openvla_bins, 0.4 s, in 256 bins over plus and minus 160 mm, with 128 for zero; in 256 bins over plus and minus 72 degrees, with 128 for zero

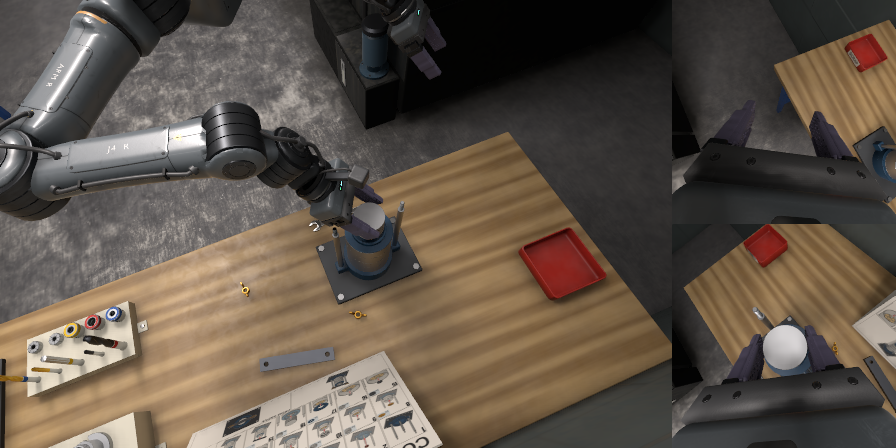R 63 -14 650, 69 39 61, -15 90 -41, 57. L 216 -363 789, 68 45 59, -24 89 -39, 77. Base. Camera 821, -7 -42 -90

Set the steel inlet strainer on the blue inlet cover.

129 132 137 128 128 128 129 128 128 128 128 128 128 209 128 128 128
